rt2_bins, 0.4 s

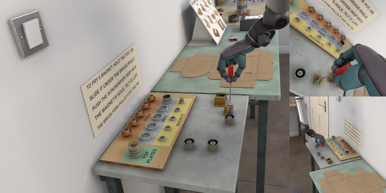R 437 -134 134, 10 -4 -99, 99 9 9, 5, tips 16 37 124, 23 55 124, 6 60 125, -11 43 56, -22 42 51. Base. Camera 242 772 554, 46 -77 -44, -88 -44 -15

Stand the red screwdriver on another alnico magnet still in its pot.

0 131 194 130 128 130 128 255 128 127 128 128 130 128 128 128 128 128 128 128 128 128 128 128 128 128
